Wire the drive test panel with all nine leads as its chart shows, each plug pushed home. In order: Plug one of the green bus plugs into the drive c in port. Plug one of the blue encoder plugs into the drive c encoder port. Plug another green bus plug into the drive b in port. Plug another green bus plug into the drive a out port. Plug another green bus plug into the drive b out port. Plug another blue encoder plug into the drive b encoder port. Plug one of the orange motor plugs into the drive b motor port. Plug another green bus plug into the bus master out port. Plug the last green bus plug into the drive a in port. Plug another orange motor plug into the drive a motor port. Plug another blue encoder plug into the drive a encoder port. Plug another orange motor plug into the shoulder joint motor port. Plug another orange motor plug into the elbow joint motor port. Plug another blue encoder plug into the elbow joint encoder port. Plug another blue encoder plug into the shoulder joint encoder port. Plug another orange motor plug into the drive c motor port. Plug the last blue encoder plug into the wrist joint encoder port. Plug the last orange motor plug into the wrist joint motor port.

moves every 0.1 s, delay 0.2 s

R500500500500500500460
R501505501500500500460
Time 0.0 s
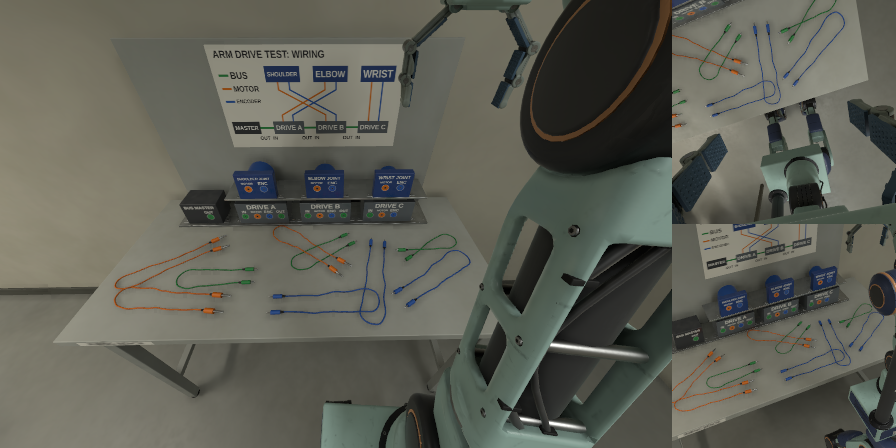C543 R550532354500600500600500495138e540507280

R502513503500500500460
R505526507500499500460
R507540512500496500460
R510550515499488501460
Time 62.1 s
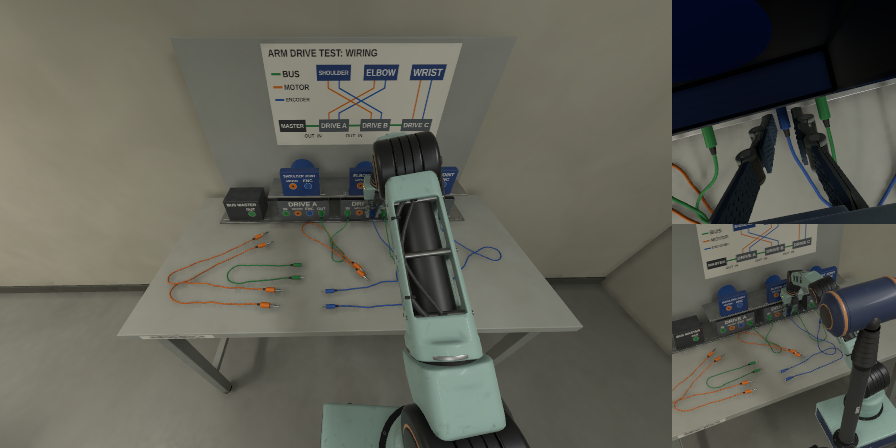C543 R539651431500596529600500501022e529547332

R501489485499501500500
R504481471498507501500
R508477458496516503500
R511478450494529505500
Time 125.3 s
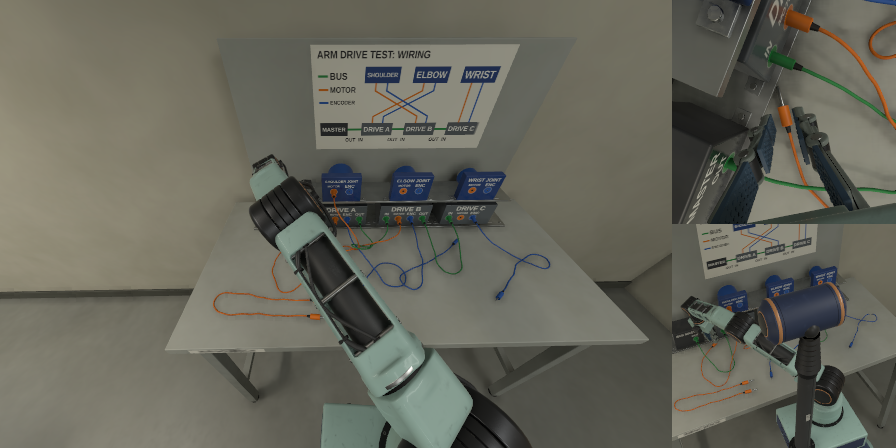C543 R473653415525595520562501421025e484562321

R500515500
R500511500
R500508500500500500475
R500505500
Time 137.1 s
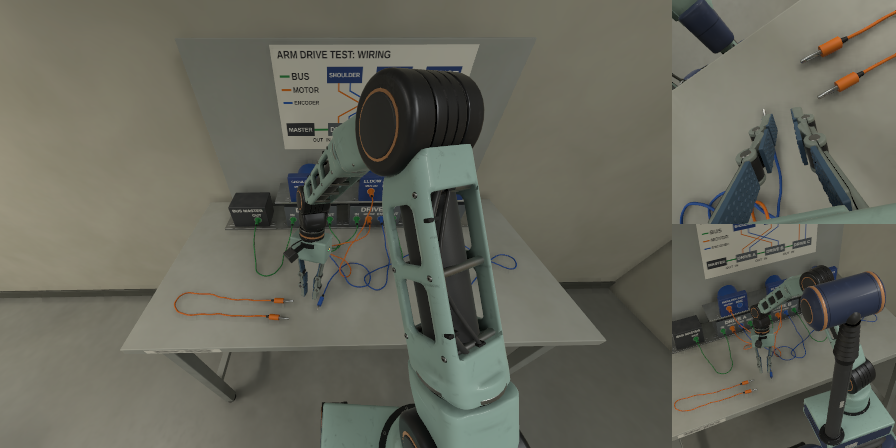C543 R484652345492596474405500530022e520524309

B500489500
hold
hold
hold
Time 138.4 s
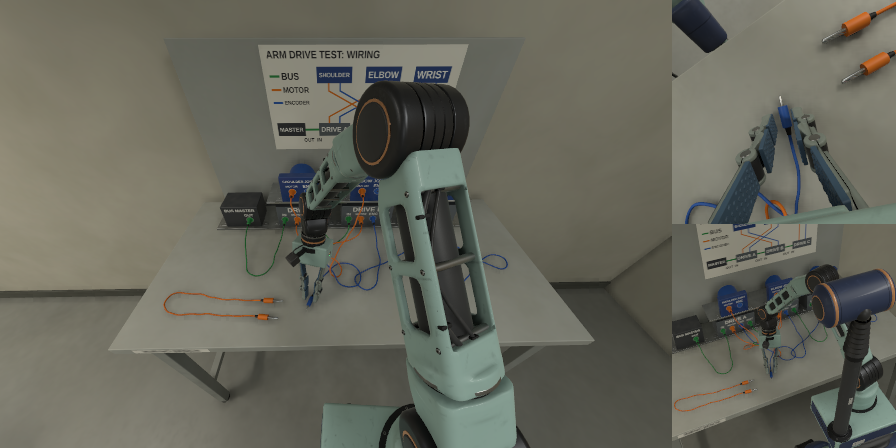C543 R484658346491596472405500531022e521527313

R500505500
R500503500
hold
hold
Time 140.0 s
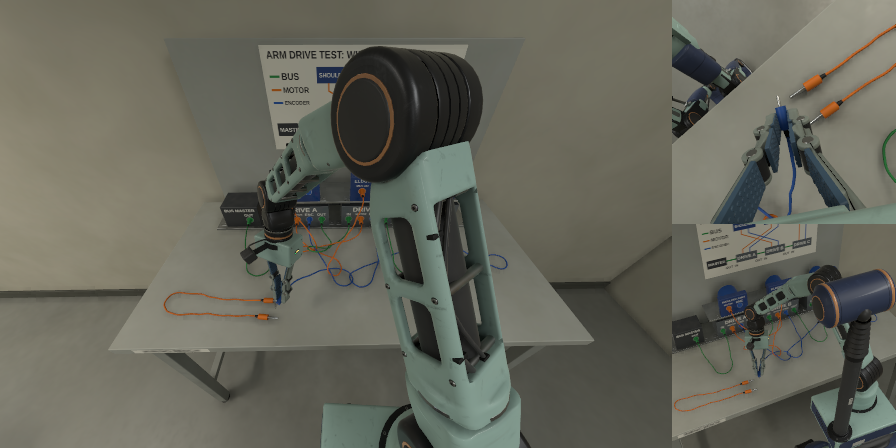C543 R467639337492597477411504546012e517518299

R543476535505544492500
R544479536505544493500
R544483536506544495500
R544486537507545496500e503497494
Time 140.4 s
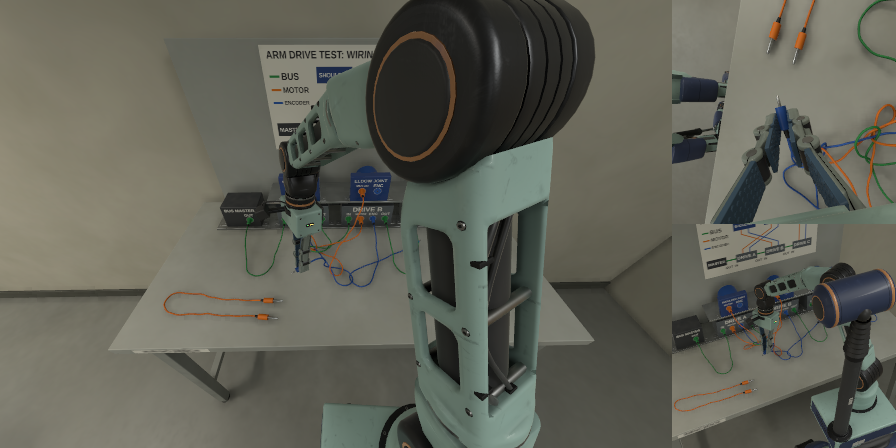C543 R483624350493599489457507590012e522512289

R543487537507544498500
R542489538507544499500
R543491539507544501500
R542493540508544502500
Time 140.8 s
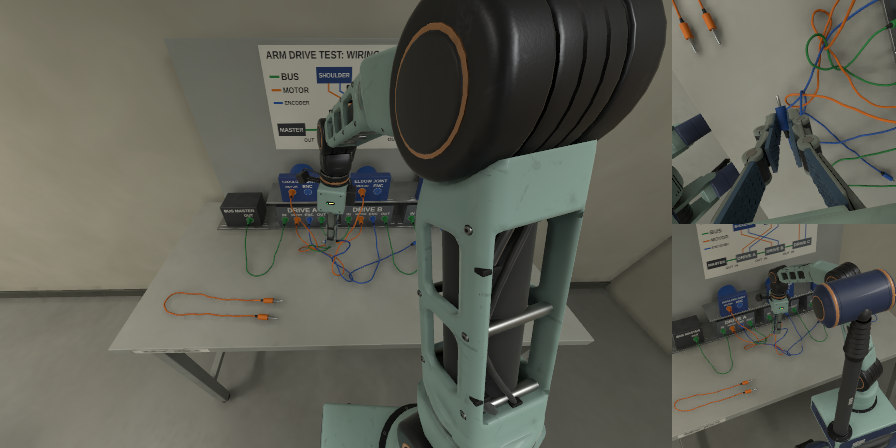C543 R502617366495600502524500597012e525511287

R543494543508544503500
R543497545508542505500
R542500548509540506500
R538504548508537507500
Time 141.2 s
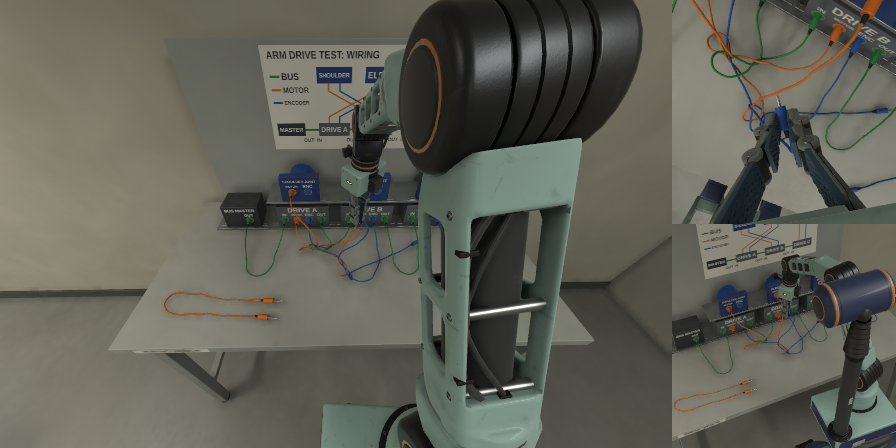C543 R521613384498599514579493560012e526512292

R530509548507529506500
R523513545505520504500
R512514533503511502500
R504512519
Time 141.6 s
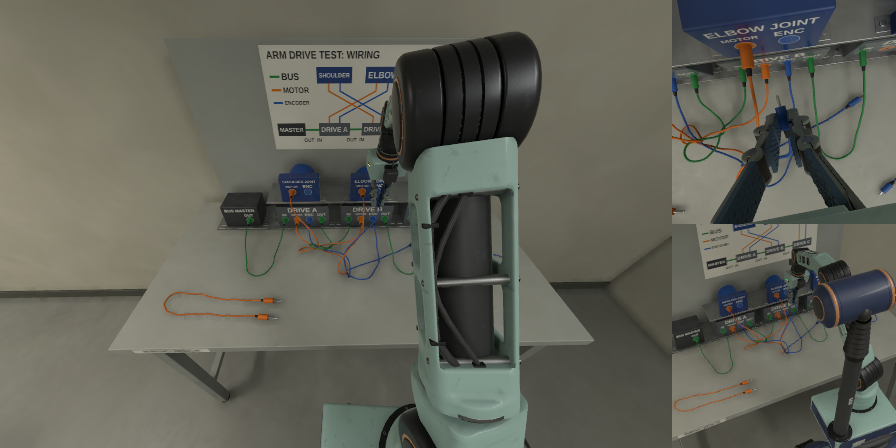C543 R538615405499597525600498510012e527519305

R500507508
R499502502501499500500
hold
hold
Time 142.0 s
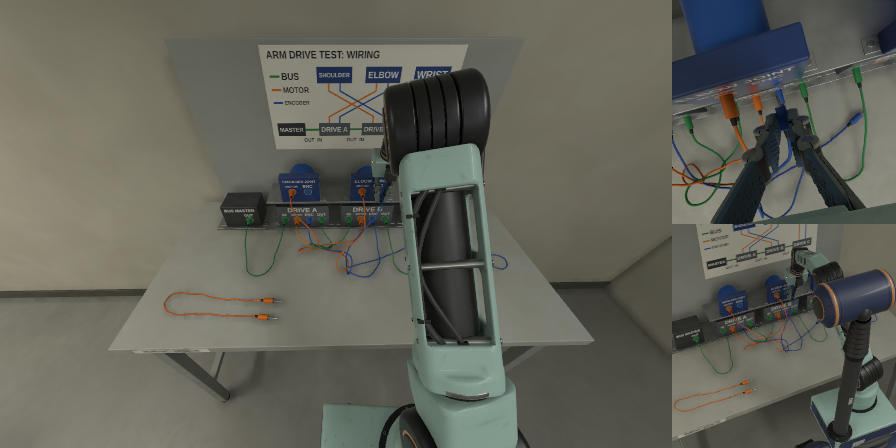C543 R541620415500596527600500500012e527526313

R498499504
R497499509500499500500
R498500510
R499499509
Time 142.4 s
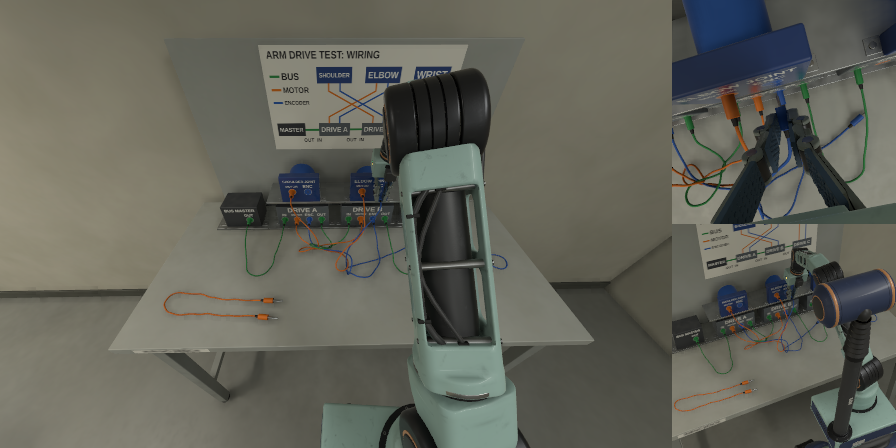C543 R541620415500596528600500500012e527526313

R500499507
R500500506
hold
hold
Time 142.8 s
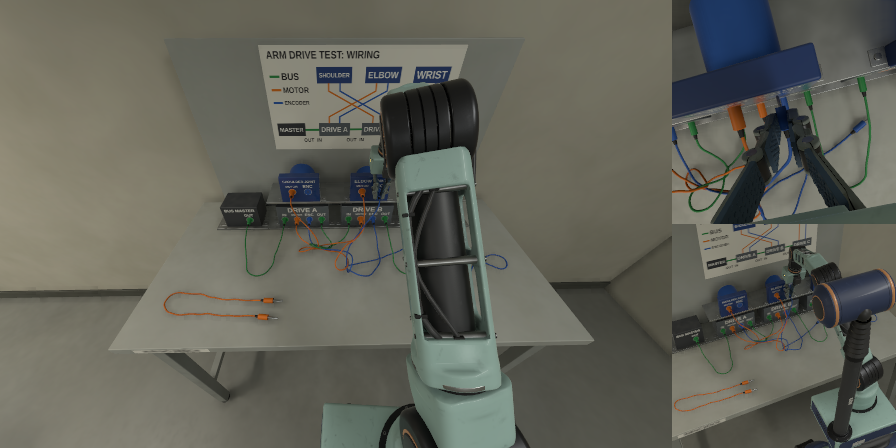C543 R540619419500596527600500501012e527528316

R499500502
hold
hold
R499500504
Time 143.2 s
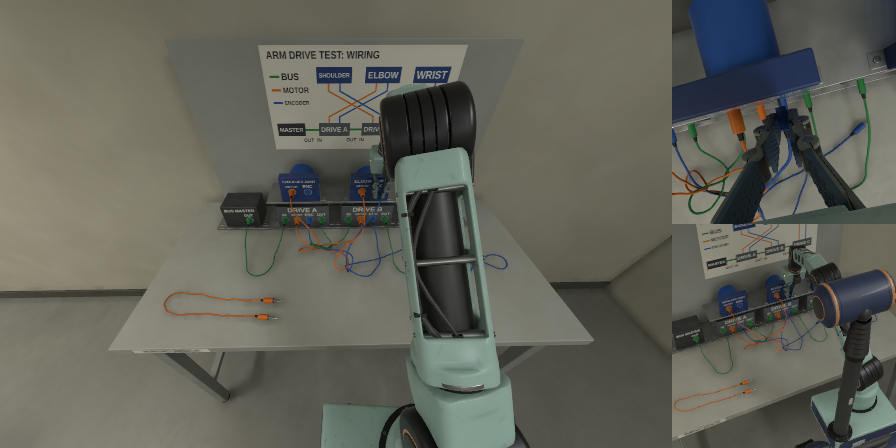C543 R541619420500596528600500501012e527529317

R499500507
R499500509
R499500508
R499500508
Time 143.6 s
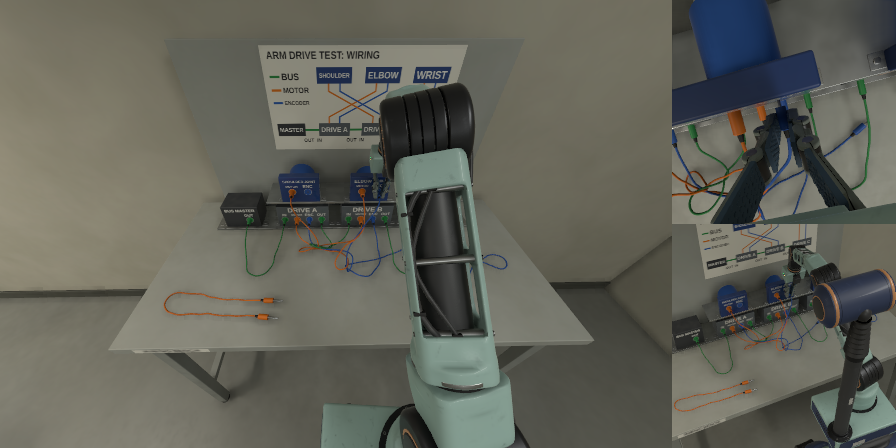C543 R541619421500596527600500501012e527530318

R499501510
R499501511
R499501510
hold
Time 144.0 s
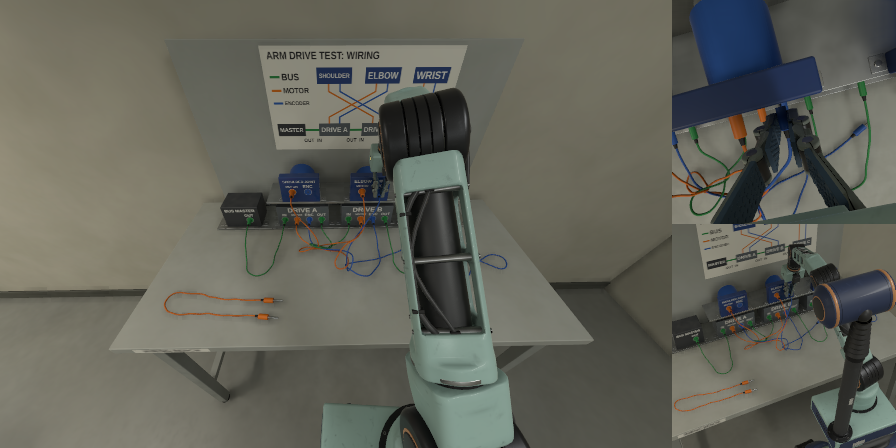C543 R541619422500596527600500501012e527531320

hold
R499500505
R499500501
R499500500
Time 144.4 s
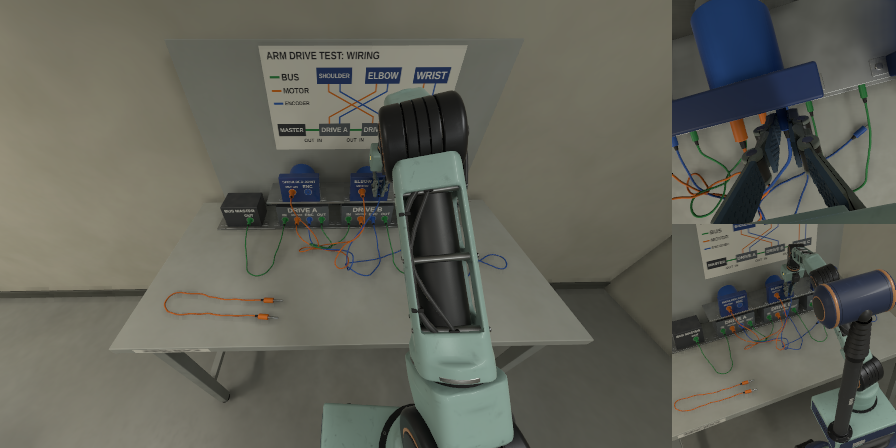C543 R541619423500596526600500501012e527532320

R499500500
hold
hold
hold
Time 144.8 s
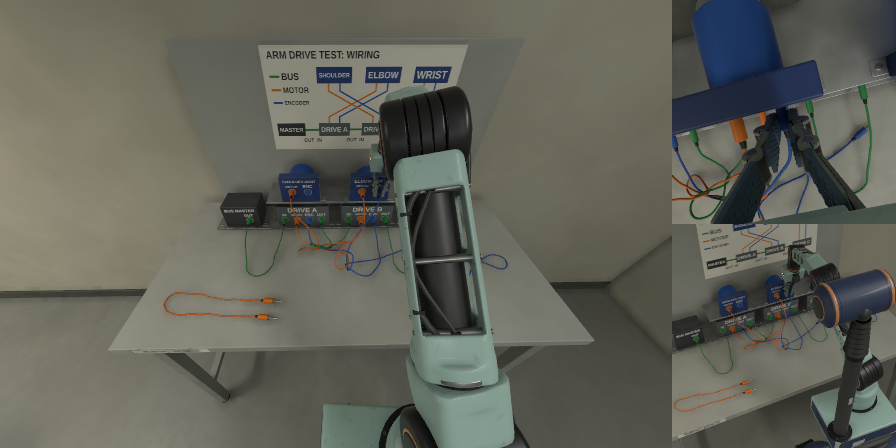C543 R541620422500596528600500501012e527530318

R499500500500500500510
hold
hold
hold
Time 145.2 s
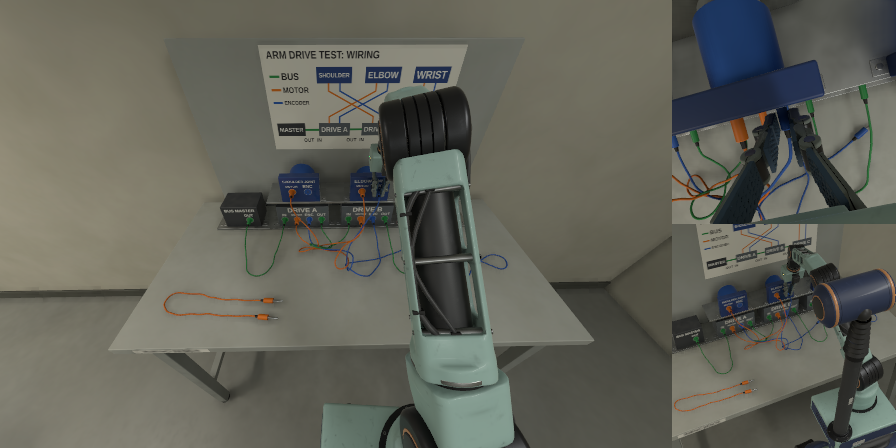C543 R540620422500596528600500501019e527530318

R501499499500499501491
R501493495e498495494
R501485489500502500500
R502476476499508501500
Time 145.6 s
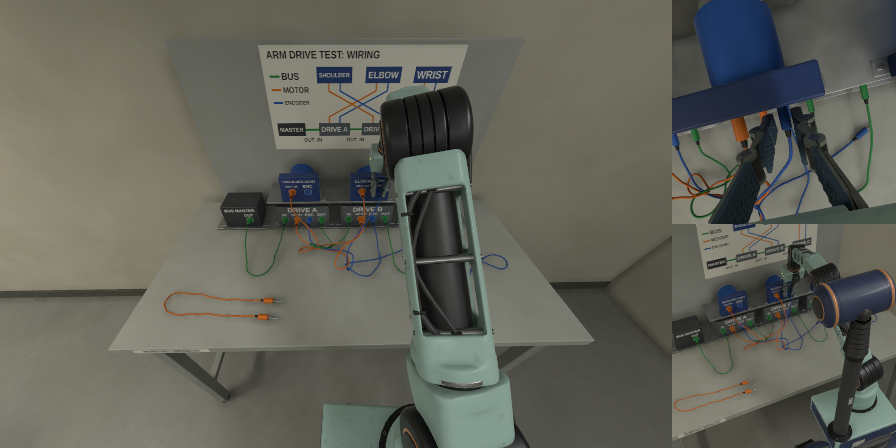C543 R541619422499596528600501501018e527530318

R505474463497517503500
R508488456495530504500
R508508456493540504500
R508526462493544504500
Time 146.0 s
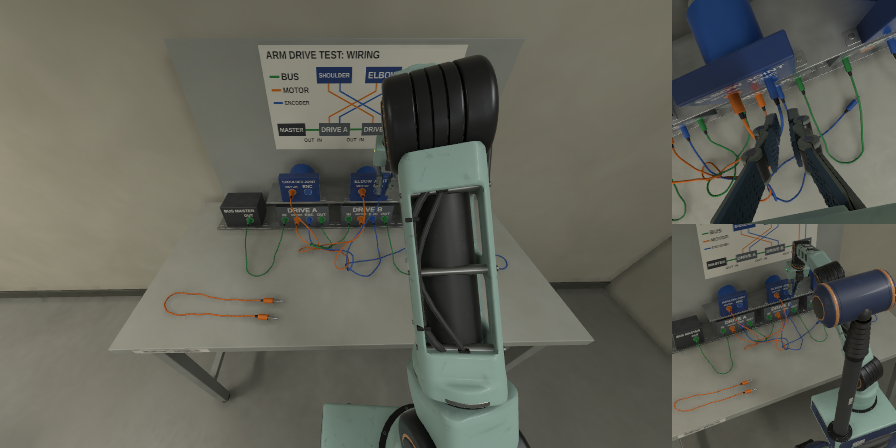C543 R542610410501597526598504482013e525523309

R509537468494545503500
R508549473495545501500
R507555478496542500500
R505556484497533499500
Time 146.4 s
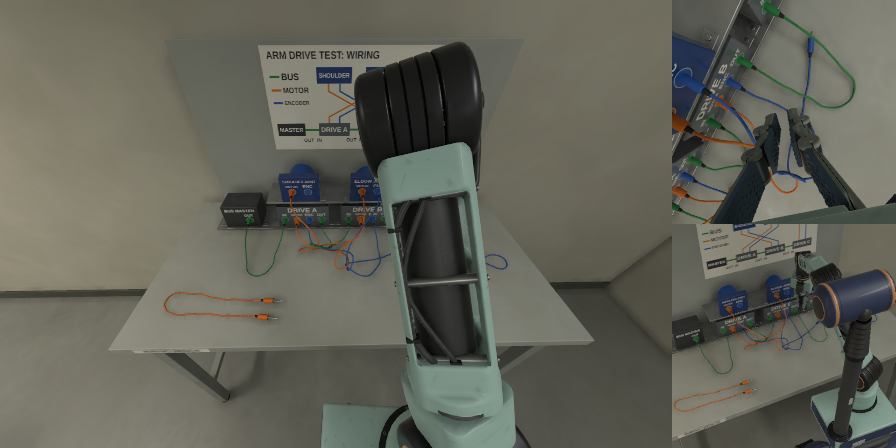C543 R546622394509599514566505425013e519520304

R504552490498523499500
R502539494499511499500e489519516
R501523497500503500500e494511509
R500510499
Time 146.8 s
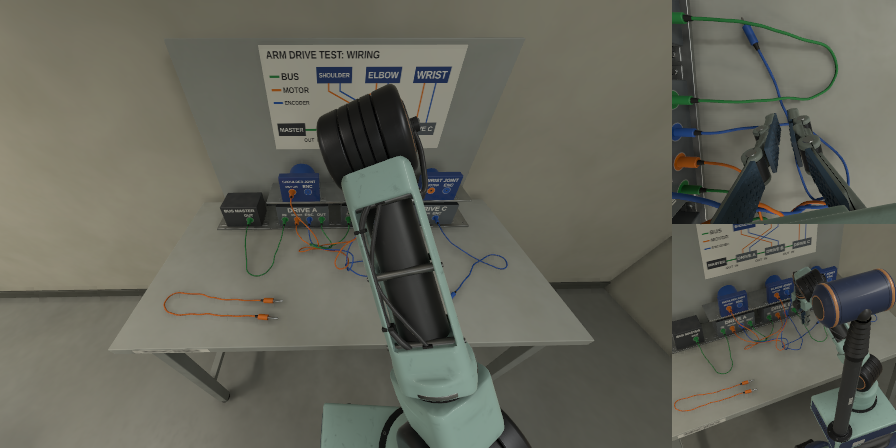C543 R548646387514599504527500404013e512530313

hold
hold
hold
R497500501
R495501502
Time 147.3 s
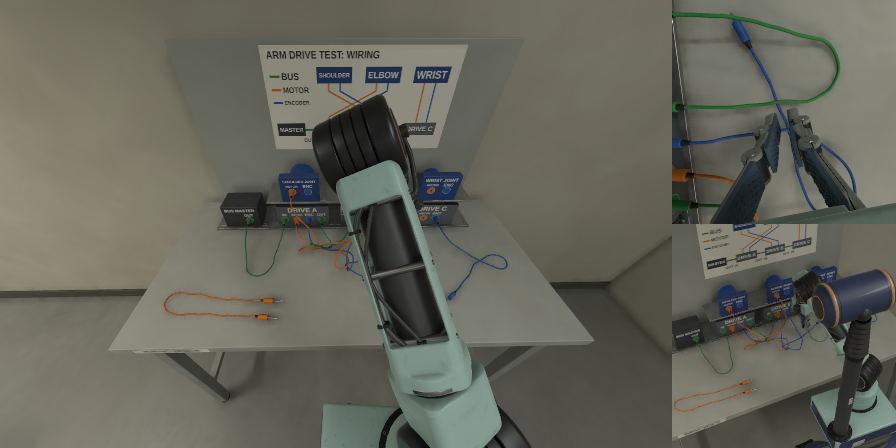C543 R548650387514599504526500404013e510533316

R496508502
R499516501
R501522500
R501523499
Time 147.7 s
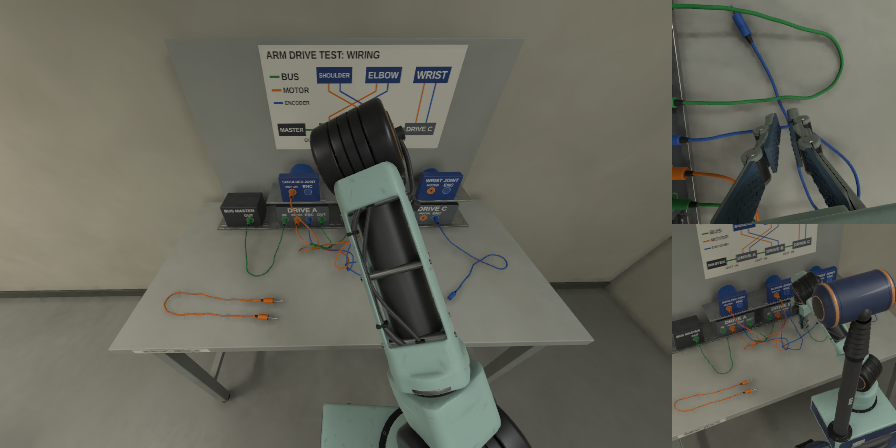C543 R546652388514599504527500404013e509534316

R500514499
R500504500
hold
hold
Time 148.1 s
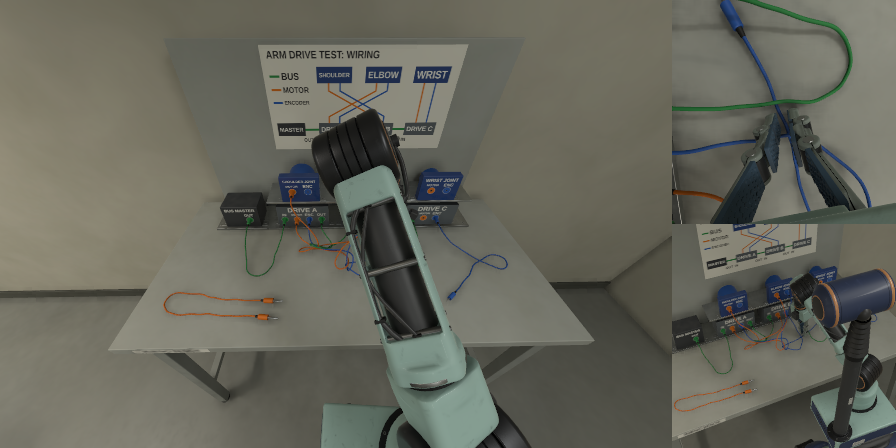C543 R546660387514599504527500404013e509538320

R500500500
R500502500
R500505500
R500506501
R500506501
R500506500
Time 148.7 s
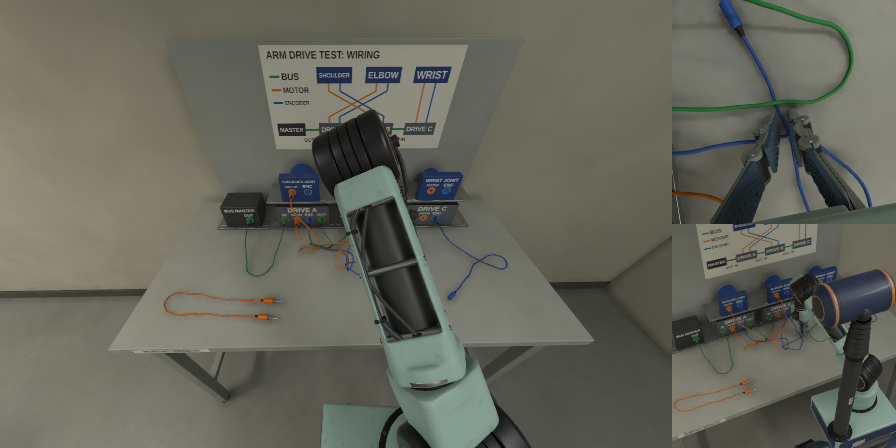C543 R546661388514599504527500404013e509538320

R500506500
R500500500500500500494
R500500500500500500494
R500500500500500500494
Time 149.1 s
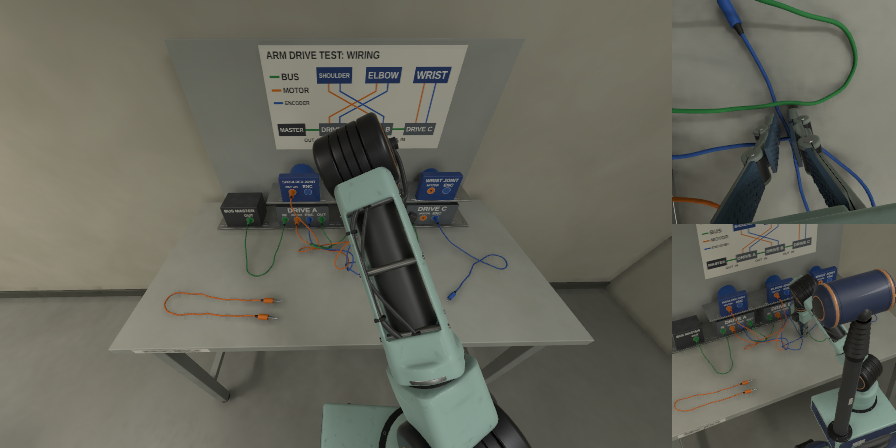C543 R546662388514599504527501404013e509539322

hold
R500500500500500500495
hold
hold
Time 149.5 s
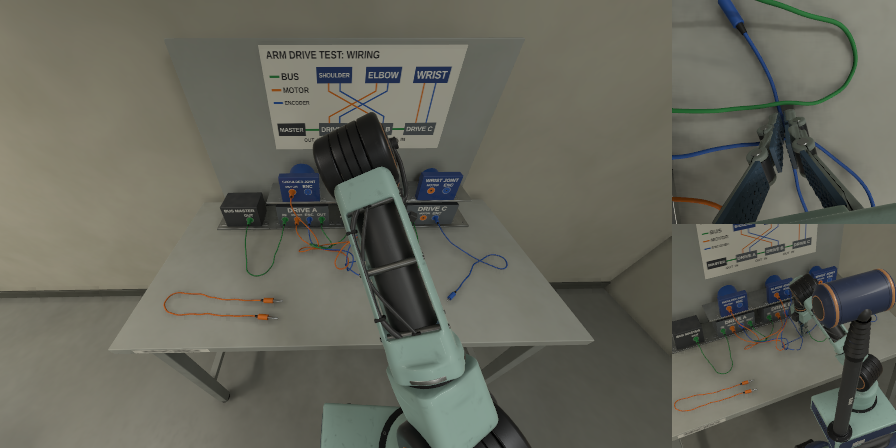C543 R546662388514599504527500404004e509539321

hold
hold
hold
R499499495
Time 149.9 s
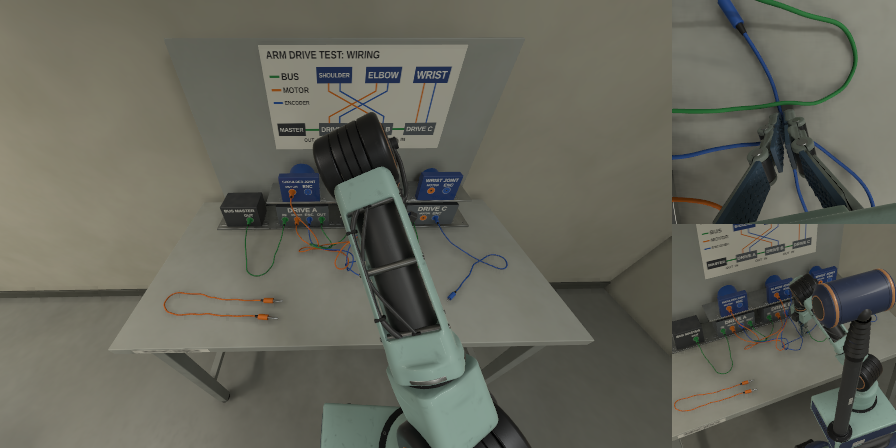C543 R546662388514599504527501404003e509539321

R499499489500498500500
R498498482500490500500
R498497475499480501500
R498497471499471501500
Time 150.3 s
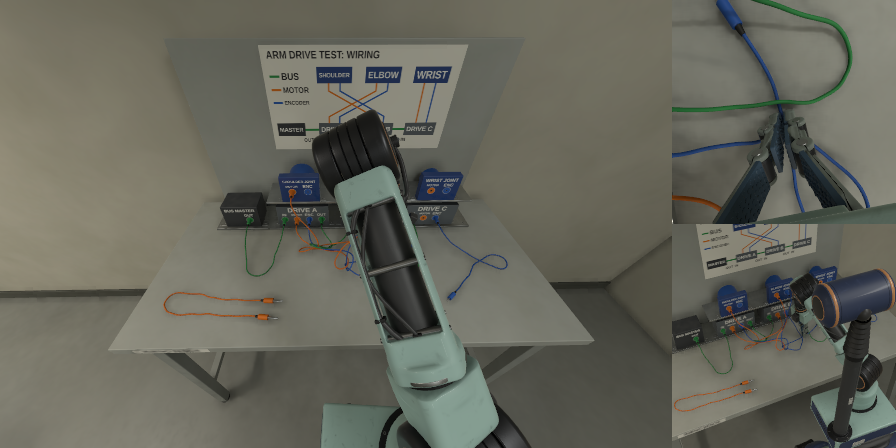C543 R546662386514599505528501404003e509537320

R498497470499466501500
R498498469499463501500
R497498469499463500500
R497498469500468499500
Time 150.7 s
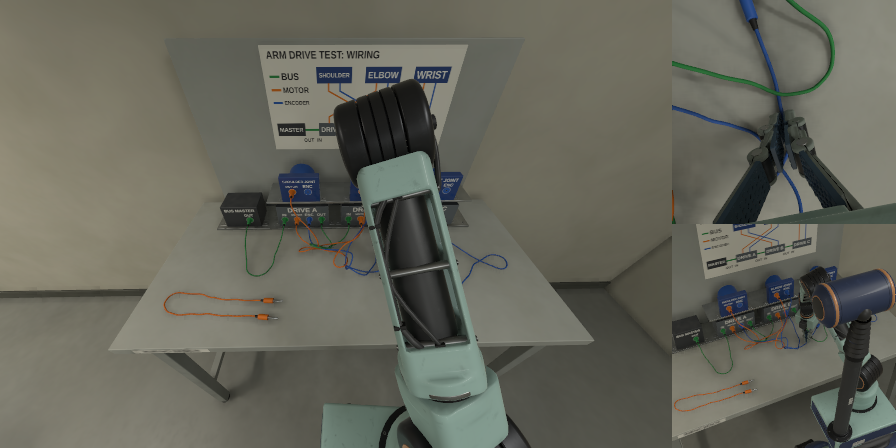C543 R545661374510599509563501423003e517527312

R497499467500473499500
R497500466500484500500
R496500466
R496501466
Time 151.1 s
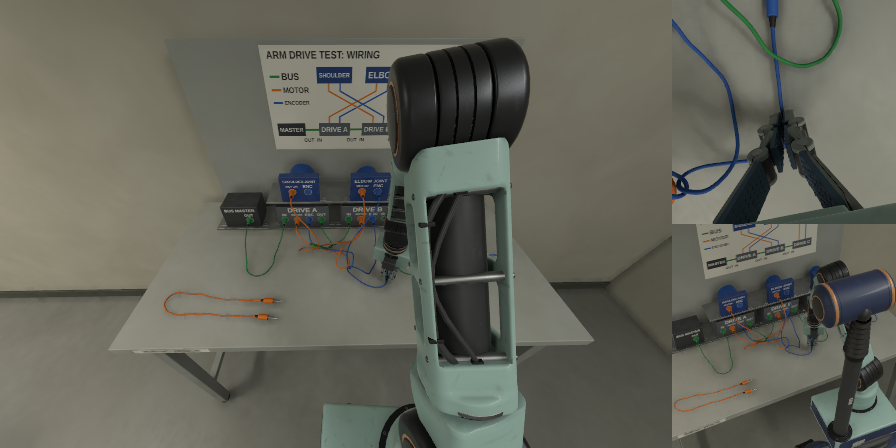C543 R544660360506599514592500462003e527518303

R497502466
R497502468
R497502471499500500500
R498502479
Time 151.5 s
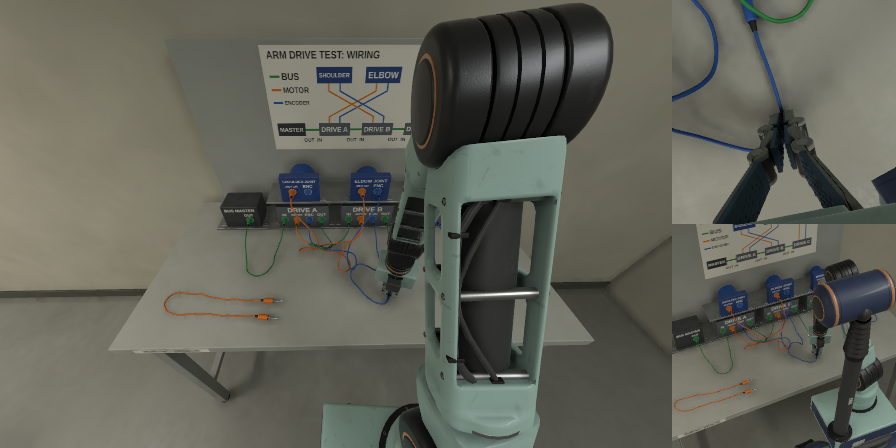C543 R542661345505599514594501466003e529514295

R499501487499500500521
hold
R500500498500500500500
hold
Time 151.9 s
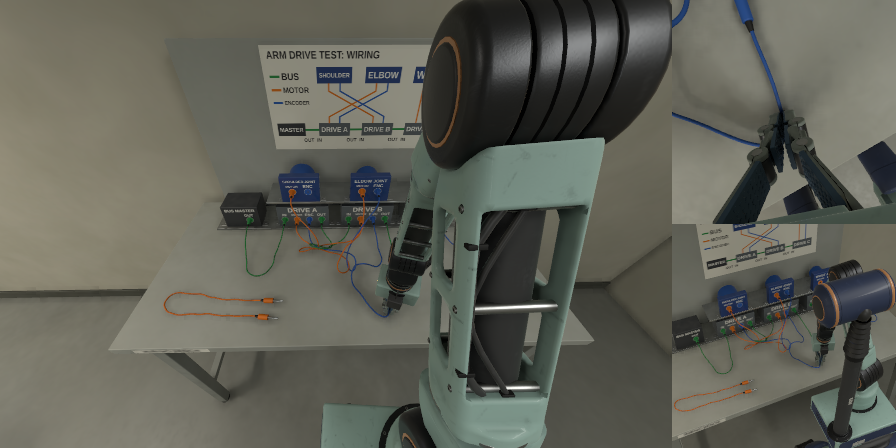C543 R541661335505599514594500466006e530512291

hold
hold
R500499500
R500491500
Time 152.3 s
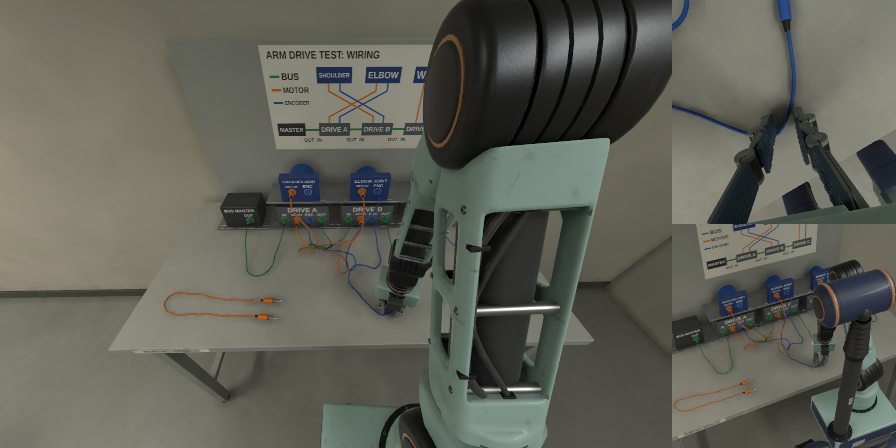C543 R541661335505599514594500466024e530512291

R500480500
R499468501
R499463501
R500475500
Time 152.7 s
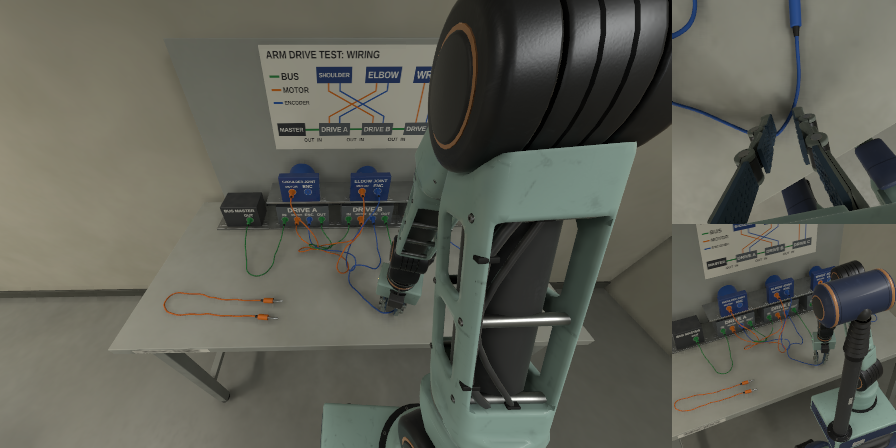C543 R541657334505599514594500466024e529510286

R501491500
hold
hold
hold
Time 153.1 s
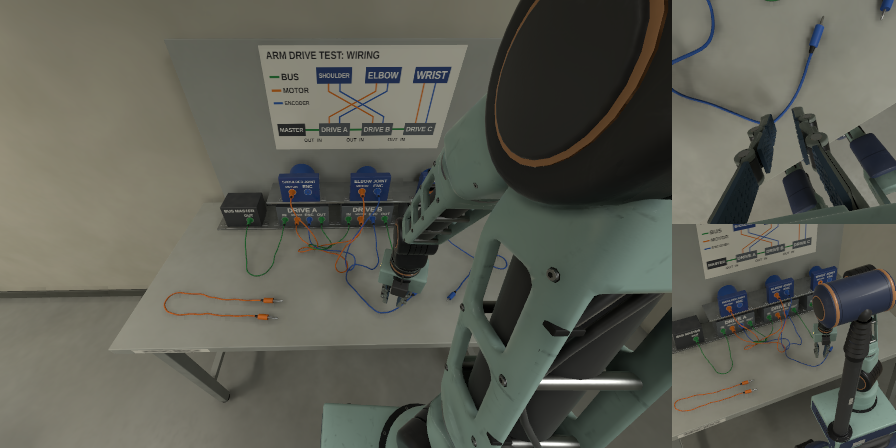C543 R541646335505599514594500466024e532506274

hold
hold
R502495501500500500497
R507489504500502500500
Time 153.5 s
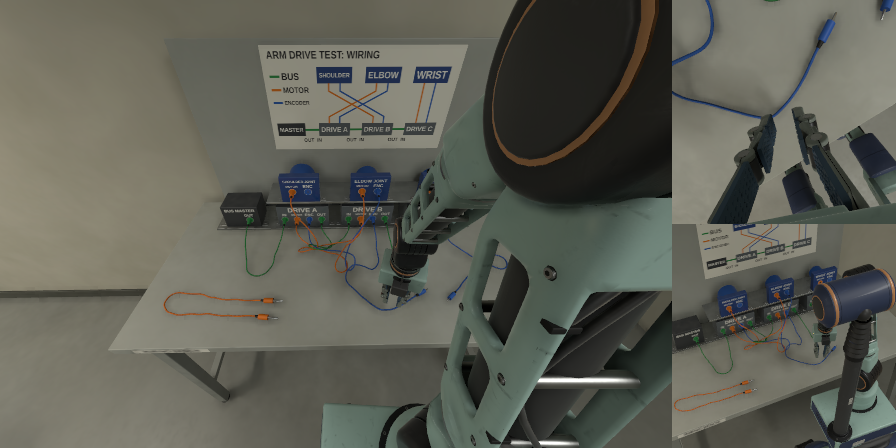C543 R541646335505599514594500466024e532506274

R519489511501511499500
R531494517502521497500
R538503521504528495500
R540510521506532495500
